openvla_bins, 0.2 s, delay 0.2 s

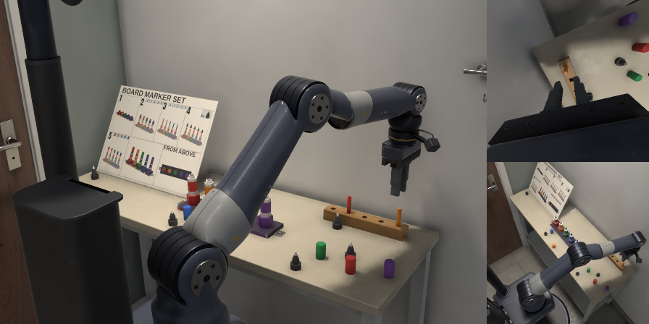R 376 64 1339, 2 93 37, -65 29 -71, 24. Base. Camera 693, -3 -93 -37

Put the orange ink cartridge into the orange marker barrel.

129 132 129 128 128 128 56 128 128 128
